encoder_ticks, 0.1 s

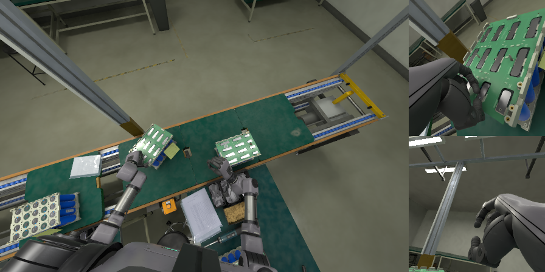R joints -13 -2 86 118 -71 -97, 347 22 1107, 28 93 -24, 38 12 92, 7, tips 16 31 108, 22 62 109, 5 43 74, -11 40 66, -27 38 59. L joints -26 20 93 -12 -40 55, 308 442 947, 0 -1 -100, -83 -56 1, 1, tips 16 -34 109, 22 -58 110, 5 -43 74, -11 -40 66, -27 -38 60. Torso joints 742. Base. Camera 215 11 1829, 36 7 -93, 20 -98 0
1903,2023,3027,3394,1245,939,7,16,31,108,22,62,109,5,43,74,-11,40,66,-27,38,59,1754,2275,3107,1910,1592,2671,1,16,-34,109,22,-58,110,5,-43,74,-11,-40,66,-27,-38,60,742,0,0,2048

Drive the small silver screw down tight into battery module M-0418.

1903,2023,3027,3393,1245,940,7,16,31,109,22,63,109,5,44,73,-11,40,66,-27,37,59,1811,2202,3077,1756,1406,2952,2,16,-34,108,22,-58,109,5,-44,74,-11,-40,66,-27,-38,59,742,0,0,2048
